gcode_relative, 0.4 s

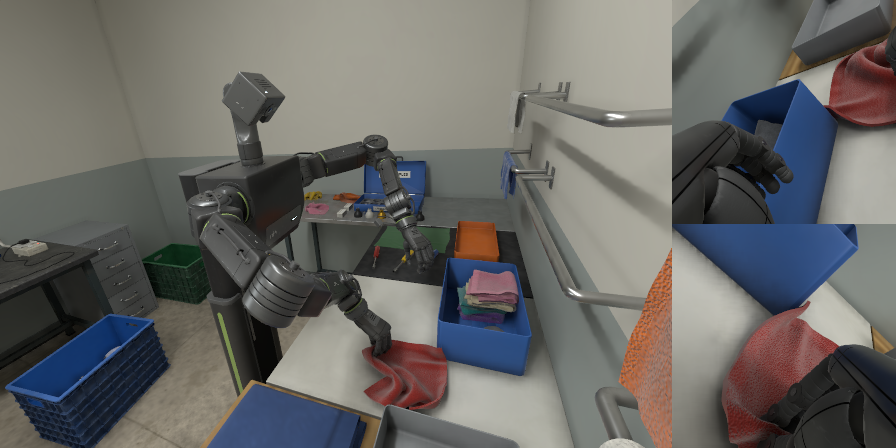R 429 -103 827, 0 0 -100, 100 -7 0, 3, tips 13 28 106, 21 41 105, 4 45 106, -11 39 103, -23 40 92. L 487 115 957, 5 -5 -100, -71 70 -7, 44, tips 12 -11 105, 18 -67 105, 3 -68 105, -10 -68 102, -23 -70 92. Base. Camera 618 -715 1447, -38 84 -38, 92 38 -9

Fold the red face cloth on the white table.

T1 G91 G1 X-39.5 Y2.8 Z0.5 A0.0 B-0.1 C4.5 S0.0
T2 G91 G1 X0.0 Y0.0 Z0.0 A0.0 B0.0 C0.0 S44.1
